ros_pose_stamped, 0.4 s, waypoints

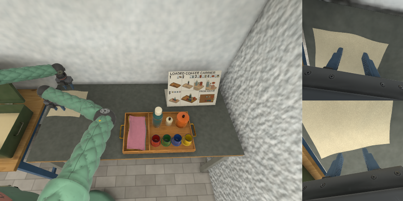R 687 319 899, 0 0 -100, 19 -98 0, 50. L 892 359 901, 1 0 -100, 19 -98 0, 50. Base. Camera 233 -463 1902, 57 10 -82, 22 -98 3
right_pose: {position: {x: 0.6868, y: 0.3195, z: 0.8995}, orientation: {x: 0.995, y: 0.096, z: 0.001, w: 0.002}}
right_gripper: {position: 0.0500}
left_pose: {position: {x: 0.8921, y: 0.3588, z: 0.9012}, orientation: {x: 0.995, y: 0.096, z: 0.003, w: 0.001}}
left_gripper: {position: 0.0501}
base: {forward: 0.0000, left: 0.0000, turn_left: 0.000}

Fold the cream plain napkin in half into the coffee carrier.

right_pose: {position: {x: 0.6877, y: 0.3205, z: 0.8333}, orientation: {x: 0.996, y: 0.092, z: -0.001, w: 0.002}}
left_pose: {position: {x: 0.8947, y: 0.3612, z: 0.8331}, orientation: {x: 0.995, y: 0.096, z: -0.003, w: 0.001}}
